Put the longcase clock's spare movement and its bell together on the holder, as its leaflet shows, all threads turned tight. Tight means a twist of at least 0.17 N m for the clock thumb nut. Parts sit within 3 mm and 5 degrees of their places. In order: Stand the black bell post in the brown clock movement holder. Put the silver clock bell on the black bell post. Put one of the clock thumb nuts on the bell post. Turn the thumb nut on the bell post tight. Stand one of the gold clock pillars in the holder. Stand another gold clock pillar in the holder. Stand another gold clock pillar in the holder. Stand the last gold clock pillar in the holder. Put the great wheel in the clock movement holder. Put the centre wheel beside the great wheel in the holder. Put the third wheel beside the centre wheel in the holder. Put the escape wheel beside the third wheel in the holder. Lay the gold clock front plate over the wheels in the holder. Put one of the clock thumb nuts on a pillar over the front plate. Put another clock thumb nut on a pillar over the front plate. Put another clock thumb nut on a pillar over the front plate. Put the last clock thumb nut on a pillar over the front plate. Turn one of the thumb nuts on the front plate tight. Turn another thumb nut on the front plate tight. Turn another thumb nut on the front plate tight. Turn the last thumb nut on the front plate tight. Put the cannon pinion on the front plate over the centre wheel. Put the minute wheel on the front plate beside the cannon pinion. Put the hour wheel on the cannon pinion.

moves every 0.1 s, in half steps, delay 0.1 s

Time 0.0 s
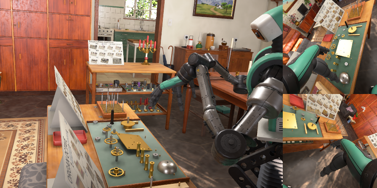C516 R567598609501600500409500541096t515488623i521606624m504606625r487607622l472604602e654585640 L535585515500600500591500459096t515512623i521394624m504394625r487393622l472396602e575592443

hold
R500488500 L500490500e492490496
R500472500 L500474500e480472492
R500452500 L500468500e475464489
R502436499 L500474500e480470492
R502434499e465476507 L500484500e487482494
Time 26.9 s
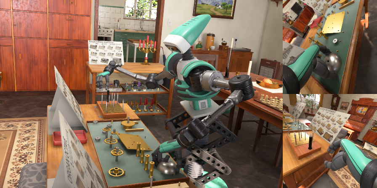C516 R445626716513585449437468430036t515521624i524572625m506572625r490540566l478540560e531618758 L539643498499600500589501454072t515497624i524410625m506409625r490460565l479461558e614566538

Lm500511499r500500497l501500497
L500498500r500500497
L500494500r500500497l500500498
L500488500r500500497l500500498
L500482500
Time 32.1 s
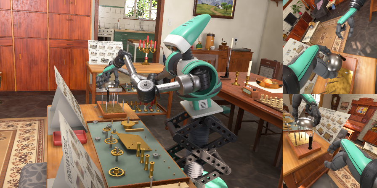C516 R445626717513585449437468430036t515521624i524572625m506572625r490540566l478540560e531618758 L459607676502600501589499454070t515496625i524411625m506410625r490458556l478458551e514592594

L486548528
L493546511
L498536501
L501518497
hold
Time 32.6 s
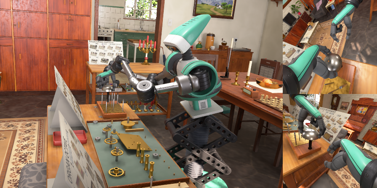C516 R445626716513585449437468430036t515521624i524572625m506572625r490540566l478540560e531618758 L455618684501600502589500454070t515496625i524411625m506410625r490458556l478458551e514596600

hold
L500500500
hold
hold
hold
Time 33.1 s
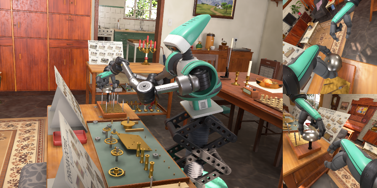C516 R445626716513585449437468430036t515521624i524572625m506572625r490540566l478540560e531618758 L455619684501600502589500454070t515496625i524411625m506410625r490458556l478458551e514596599

hold
hold
L503498501
L505500503
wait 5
L501500502
L503504501
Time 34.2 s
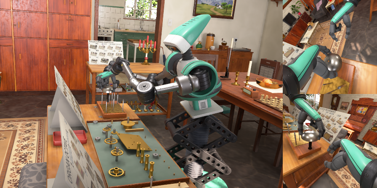C516 R445626716513585449437468430036t515521624i524572625m506572625r490540566l478540560e531618758 L456619684501600502589500454070t515496625i524411625m506410625r490458556l478458551e514597600

L503506501
L500504500
L500504500
L502504499
L502508499
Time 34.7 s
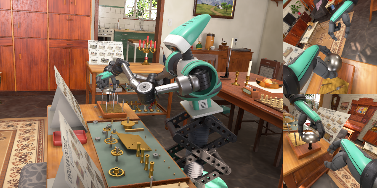C516 R445626716513585449437468430036t515521624i524572625m506572625r490540566l478540560e531618758 L456621685501600502589500454070t515496625i524411625m506410625r490458556l478458551e515597600

L500510500
L500512500
L500512500
L502508499
hold
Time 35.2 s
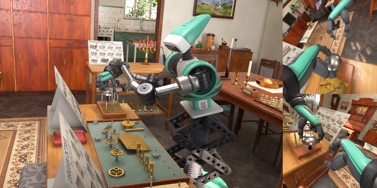C516 R445626716513585449437468430036t515521624i524572625m506572625r490540566l478540560e531618758 L456624685501600502589500454070t515496625i524411625m506410625r490458556l478458551e515599599

hold
hold
L500502500
L500504500
hold
hold
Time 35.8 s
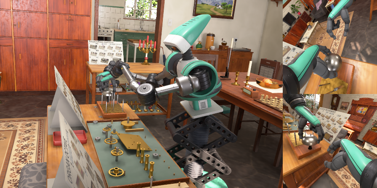C516 R445626716513585449437468430036t515521624i524572625m506572625r490540566l478540560e531618758 L456625685501600502589500454071t515496625i524411625m506410625r490458556l478458551e515599599

hold
L502504499t500488500i499507500m500505500
Lt500499500i500500501m500500501
Lt500501500i500499500m500499500
L500504500t500501500i500499500m500499500
Lt500502500i500498499m500498499
Lt500502500i500498500m500498500
Lt501503500i500497500m500497500
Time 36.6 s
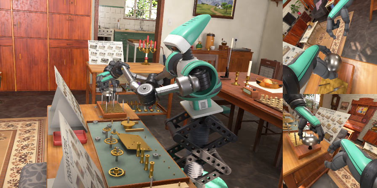C516 R445626716513585449437468430036t515521624i524572625m506572625r490540566l478540560e531618758 L456625685501600502589500454077t514499624i524408625m506407625r490458556l478458551e515600599

hold
Lt500501500r500502503l500501501
Lr500502506l501502505
L501484497r500501505l500502504
L501458496i499499500r500500503l501501506e491474499
L503438478r500500502
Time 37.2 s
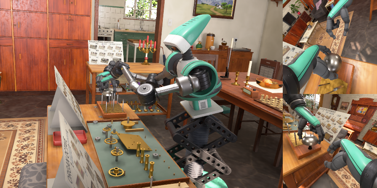C516 R445626716513585449437468430036t515521624i524572625m506572625r490540566l478540560e531618758 L456624684501600502589500454081t515502624i524405625m506405625r490460561l478460554e515599599

L507432451r500500502l501500504
L510448446r500500502l500500502
L505472469r500500502
L501492491r500500502
hold
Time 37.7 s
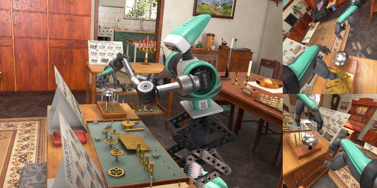C516 R445626716513585449437468430036t515521624i524572625m506572625r490540566l478540560e531618758 L457611676501600502589500454082t515502624i523404625m506405625r490460564l478461559e515594593

L500500500498500501500
hold
hold
L501480497t500494500i500506500m500506500
L501464491t500488500i500511500m500511500
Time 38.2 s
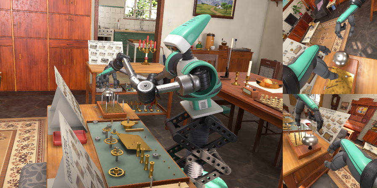C516 R445626716513585449437468430036t515521624i524572625m506572625r490540566l478540560e531618758 L457611676501600501589500454082t515502624i523404625m506405625r490460566l478461559e514594593

L506464473t500488500i500512500m500512500
L508478449t500489500i500512500m500512500
L510492423t500495500i500507500m500507500
L512502403t500495500i500502500m500502500
L514510394t500501500i500502500m500502500e535516413
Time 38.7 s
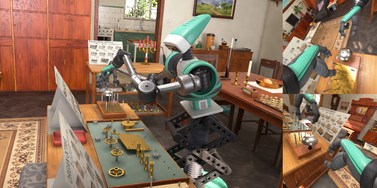C516 R445626717513585449437468430036t515521624i524572625m506572625r490540566l478540560e531618758 L459605666500600502589500454050t515487624i523421625m506421625r490460566l478461559e516593585

L516514394t500497500i500504500m500504500e543514412
L516518394t500496500e548514417
L516520394t500499500i500501500m500501500
L516524394497500499500t501491499i500505499m500505499r500500499l500500499
L514524396t500498500i500501500m500501500r500500501l501500500
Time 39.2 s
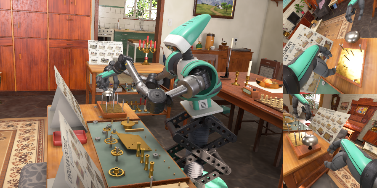C516 R445626716513585449437468430036t515521624i524572625m506572625r490540566l478540560e531618758 L463609639500600502589501454043t515483624i523425625m506425625r490460566l478461559e528598563

L514526396t500495500i500502500m500502500r500499500
L515530398498502501500t499502500i500498500m500498500r500500501
L516536400t500502500
L514542403
L512550408
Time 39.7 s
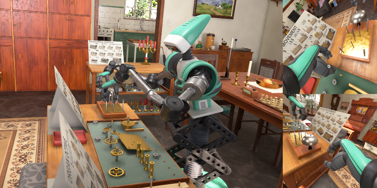C516 R445626716513585449437468430036t515521624i524572625m506572625r490540566l478540560e531618758 L467618610500600501588500453040t515480624i523426625m506426625r490460566l479461559e550600544

L510558417e565488462
L509564438
L506564460
L503548482
L502534493
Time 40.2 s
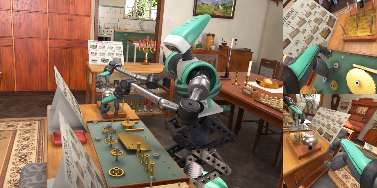C516 R445626716513585449437468430036t515521624i524572625m506572625r490540566l478540560e531618758 L470633593500600501588500453040t515481624i523425625m506425625r490460566l479461559e562599538

L501518497
hold
hold
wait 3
L499512503
L499522503
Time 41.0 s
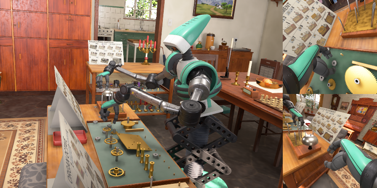C516 R445626716513585449437468430036t515521624i524572625m506572625r490540566l478540560e531618758 L470636593500600501588500453040t515481624i523425625m506425625r490460566l479461559e563600538

L499526503
L500520500498500501500
L500516500
L502514499
hold
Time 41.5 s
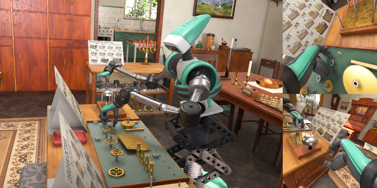C516 R445626716513585449437468430036t515521624i524572625m506572625r490540566l478540560e531618758 L469642593500600500588500453040t515481624i523425625m506425625r490460566l479461560e563601539

hold
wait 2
L500500500t500497500i500502500m500502500
Lt500495500i500504500m500504500
hold
Lt500496500i500504500m500504500
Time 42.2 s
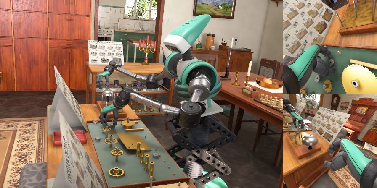C516 R445626716513585449437468430036t515521624i524572625m506572625r490540566l478540560e531618758 L470643593500600500588500453034t515477624i523428625m506428625r490460566l479461559e563602539

Lt500496500i500504500m500504500
Li500504500m500504500
Lt500496500i500504500m500504500
Lt500496500i500504500m500504500
Lt500496500i500504500m500504500
Lt500499500i500504500m500504500
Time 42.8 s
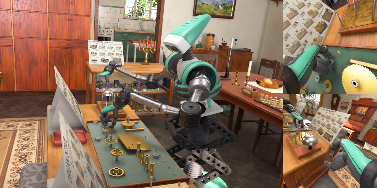C516 R445626716513585449437468430036t515521624i524572625m506572625r490540566l478540560e531618758 L470643593500600500588500453022t515472624i523435625m506435625r490460566l479461559e563602539

Li500499500m501500500
Lt500492498i500502499m500502499r500500499l500500499
Lt501485496i499505499m500505498r500500497l500500497
Lt501483495i499507498m499507497
L500498500i499508498m499508497r500500497l500500497
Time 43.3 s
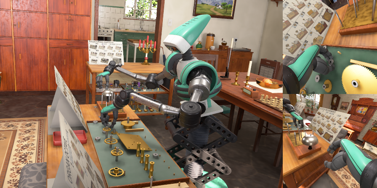C516 R445626716513585449437468430036t515521624i524572625m506572625r490540566l478540560e531618758 L470643593500600500588500453018t515469624i524436625m507436625r490460565l479460558e563602539

L500490500i499509497m499509496r500500497
L500482500m500509497r500500497l501499498
L501472502t502485495r500500497l501499498
L499462504t502484495r500500497l500499498
L499450509
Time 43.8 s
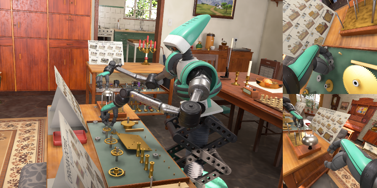C516 R445626716513585449437468430036t515521624i524572625m506572625r490540566l478540560e531618758 L470640593500600500588500453017t515469624i524437625m506437625r490460560l479460554e563601539

L497442518r500499498l500500498
L495434535
L493430555
L491432575r499499499l500499499
L489440588
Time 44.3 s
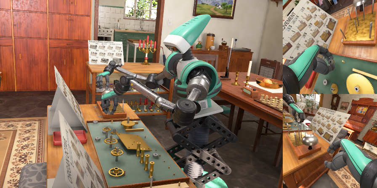C516 R445626716513585449437468430036t515521624i524572625m506572625r490540566l478540560e531618758 L468623602500600500588500453017t515469624i524437625m506437625r490459557l479459552e552600543

L486452597e424496550
L485462602r500499499
L486468604
L486474606
L485476608
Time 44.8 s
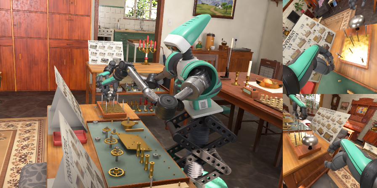C516 R445626716513585449437468430036t515521624i524572625m506572625r490540566l478540560e531618758 L465613625500600499588499453017t515469624i524437625m506437625r490458556l478458551e536599555

L485480608
L487482607
L487484607
L487486607
L485490608e462476584
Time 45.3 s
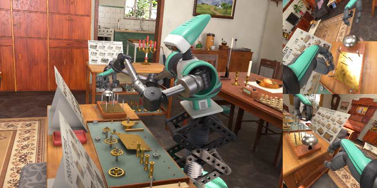C516 R445626716513585450437468430036t515521624i524572625m506572625r490540566l478540560e531618758 L460608655500600499588499453017t515469624i524437625m506437625r490458556l478458551e518596580

L486494606e471476583
L486498599t503484495r500499500e478480581
L490506583e487486570
L492514564
L495522537
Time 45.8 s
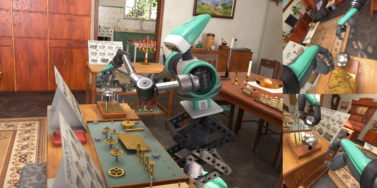C516 R445626717513585449437468430036t515521624i524572625m506572625r490540566l478540560e531618758 L456607679500600499588499453017t516469624i524437625m506437625r490457556l478458551e513591597

L497524518
L500516506502500499500
L501506502
hold
hold
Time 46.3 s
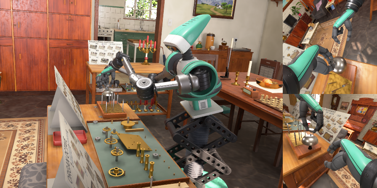C516 R445626716513585449437468430036t515521624i524572625m506572625r490540566l478540560e531618758 L456612684500600499588499453017t516469624i524437625m506437625r490457556l478458551e513592601

hold
L502502499501500504500
L504506501502500506500
hold
hold
hold
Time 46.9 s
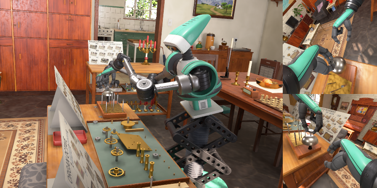C516 R445626716513585449437468430036t515521624i524572625m506572625r490540566l478540560e531618758 L456613684498600500588502453017t516469624i524437625m506437625r490457556l478458551e513593600

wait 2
L499500498
L499502498
L502506499
L502506499
L502506499
L500506500
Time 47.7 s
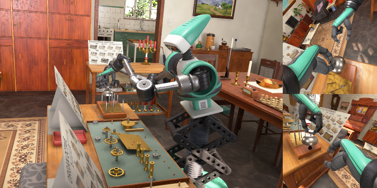C516 R445626716513585449437468430036t515521624i524572625m506572625r490540566l478540560e531618758 L456614684498600500588502453017t516469624i524437625m506437625r490457556l478458551e514594600

L500508500
L500506500
L500506500
L500506500
L500504500
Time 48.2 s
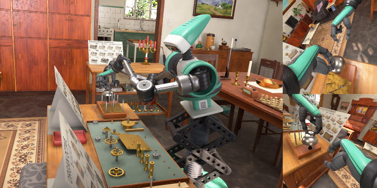C516 R445626716513585449437468430036t515521624i524572625m506572625r490540566l478540560e531618758 L456616684498600500588502453017t516469624i524437625m506438625r490457556l478458551e514595599

hold
L500500500
hold
Lt500484495
hold
R500496500500498500500t500502500i500499500m500499500 Lt500488497i499506499m500505498
R501476496502496499500t500504500i500498500m500498500r500500499 Lt500496499i500502499m500502499
R503456491504492501500t500501500i500499500m500499500 L499496498t500501500i500499500m500499500
R506452479509482503500 L503480495t500501500m500499500
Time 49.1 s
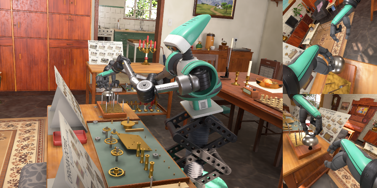C516 R445623716514586450438469428032t515524624i524571625m506571625r490540566l478540560e529616758 L456616684498600500588502453018t516470624i524437625m506437625r490457556l478458551e514595599

R509460470512472504500 L504464486t500501500i500498500m500498500
R511466463515466506500 L513460462t500502500i500498500m500498500
R511472463515466508500 L519470437t500505500i500495500m500495500r500501502l500501501
R511476463516466510500 L528480411t499505500m500495500r500502504l500502504e516506419
R513480462514466510500 L531488395r500501503l500501503
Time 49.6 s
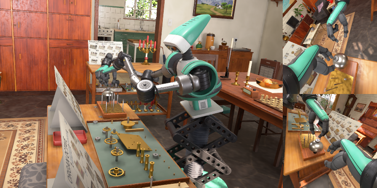C516 R447615710520591463458474413033t515523624i524571625m506571625r490540566l478540560e521610755 L458609677497600500588502453025t516473624i524433625m506434625r490457557l478459551e514594594

R513480464514466510500 L535496388r500501506l501501505
R513482464514466510500 L537500387i499500500
R512484465512466511500e473474482 L537504387r500501505l501501504
R513484464512468511500e477470489 L535506388r500500502l500500502
R513484464511468513500e481468494 L535508388r500500502
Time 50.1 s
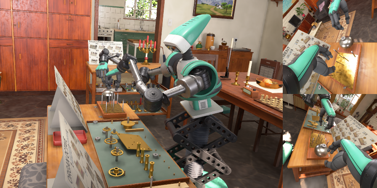C516 R450611701520596481488483402033t515523624i524571625m506571625r490540566l478540560e513604749 L467608649497600501588503453031t515476624i524430625m506430625r490460564l479461558e524598569

R513484464509466514500e482468491 L537506387l500500501
R514488466509466514500e482470491 L537508387
R514488466509468514500e484470490 L535508388
R516490465507468515500e487472492 L535508388
R514492466505468515500e489474491 L535506388
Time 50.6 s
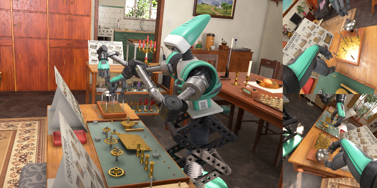C516 R453608692512599495519493402033t515523624i524571625m506571625r490540566l478540560e508596746 L476610621498600501588502453031t515476624i523430625m506430625r490460566l479461560e545599547

R513500470504470513500e489484491 L537508387
R511504475504476511500e492488494 L535508389e613440446
R508514485502486506500e498494501 L535508389e615422458
R504518494501494504500e504496505 L535506389499500498500e615404471
R502516499e504500505 L536506391e608392488
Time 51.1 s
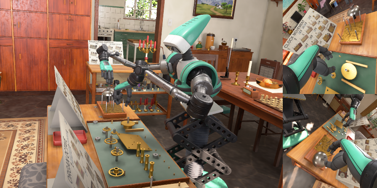C516 R456608685502600500542500409033t515523624i524571625m506571625r490540566l478540560e506592745 L486612592498600501588502453031t515476624i523430625m506430625r490460566l479461560e574586532

L535506389499500498500e596390504
L535506388e581406516
L533508390
L533504388
L537510389499500498500
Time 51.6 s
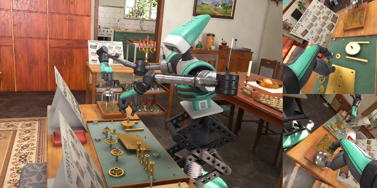C516 R456610685501600501543500410033t515523624i524571625m506571625r490540566l478540560e506592746 L495614563499600501589502454031t515476624i523430625m506430625r490460566l479461560e598561533

L535512389
L535514389
R500500500 L534518392
R500500500500498500500 L532524399499500498500
L528530417
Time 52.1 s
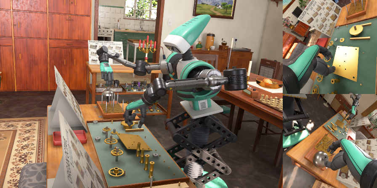C516 R456610685501600501543500410033t515523624i524571625m506571625r490540566l478540560e506592745 L505618532499600501589501454031t515476624i523430625m506430625r490460566l479461560e606558536

L521534436
L511534463
L506530485
L501520497
hold
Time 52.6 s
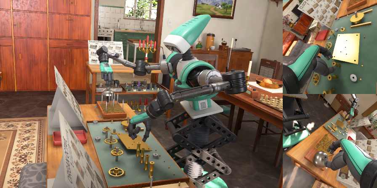C516 R456610685501600501543500410033t515523624i524571625m506571625r490540566l478540560e506592745 L509626520500600501589501454031t515476624i523430625m506430625r490460566l479461560e605560535

hold
hold
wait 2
R503510501
R503520501
R503522501
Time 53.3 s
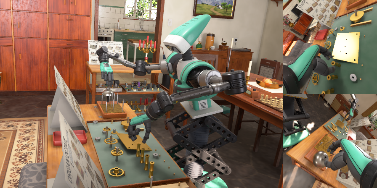C516 R456611685501600501543500410033t515523624i524571625m506571625r490540566l478540560e506592745 L509627520500600501589501454031t515476624i523430625m506430625r490460566l479461560e604560535

R502518499
R500516500
R500514500
hold
hold
